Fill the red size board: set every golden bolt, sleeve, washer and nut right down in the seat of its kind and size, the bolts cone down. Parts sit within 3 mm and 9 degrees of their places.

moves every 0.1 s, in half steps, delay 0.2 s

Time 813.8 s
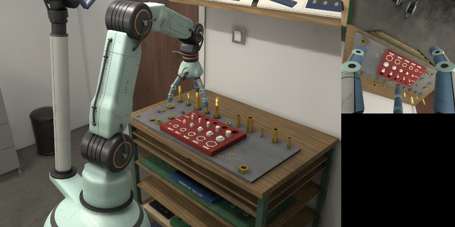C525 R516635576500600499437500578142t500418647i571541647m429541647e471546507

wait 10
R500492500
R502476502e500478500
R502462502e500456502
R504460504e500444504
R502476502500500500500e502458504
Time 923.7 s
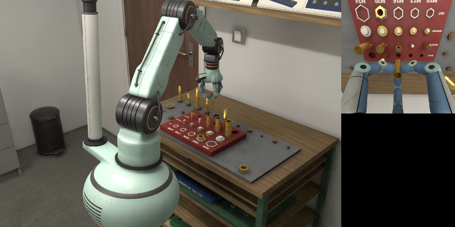C525 R538667641500600499481501598012t500485632i512506632m487506632e503557578

R475564514
R490556505
R498542500
R500526500
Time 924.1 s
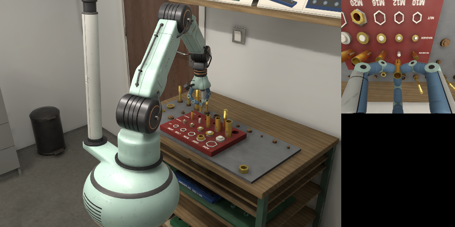C525 R530679646500600498481502598012t500485632i512506632m487506632e503563585

R500514500
R502508500
hold
hold
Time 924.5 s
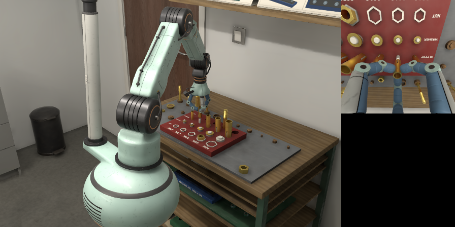C525 R529684646500600499481501598012t500485632i512506632m487506632e504565586

hold
R498502500
R498504500
R500508500
R500510500
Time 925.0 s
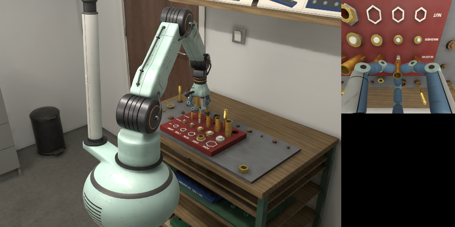C525 R530685646500600499481501598012t500485632i512506632m487506632e504565586

R500510500
R500510500
R500510500
R500510500
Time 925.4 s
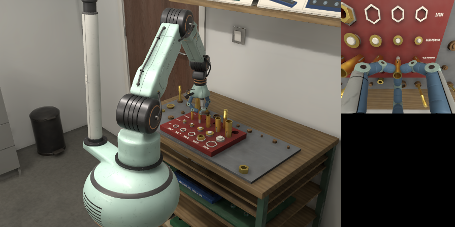C525 R530687646500600499481501598012t500485632i512506632m487506632e504566587

R500510500
R500510500
R500510500
R500510500
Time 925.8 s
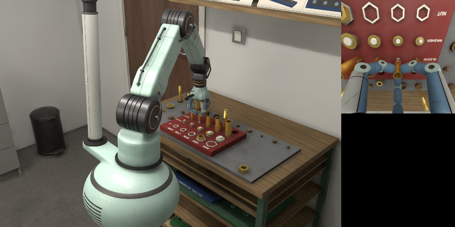C525 R530689646500600499481501598012t500485632i512506632m487506632e504567588

R500510500
R500510500
R500508500t500502498i497498498m503498498
Rt500499500i499500500m501500500
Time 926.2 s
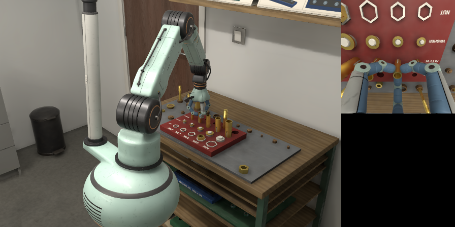C525 R530692646500600499481501598012t500485632i512506632m487506632e505568589

Rt500498500i502501500m498501500
Rt500496500i504502500m496502500
hold
hold
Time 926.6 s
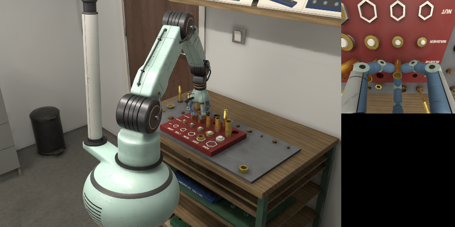C525 R530692646500600499481501598016t500483632i514507632m486507632e505569589

Ri502502500m498501500
Rm499501500
Rt500500501m499501501
Ri501501501
hold
Rm500501500
hold
R500498500
R500492500
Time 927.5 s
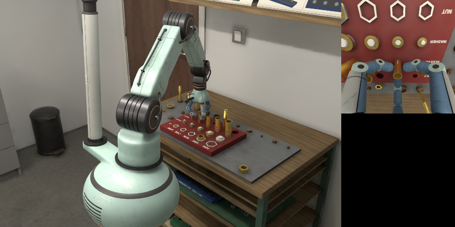C525 R530692646500600499481501598024t500480633i517510633m483510633e505569589

R500482500
R500468500
R500454500
R500442500
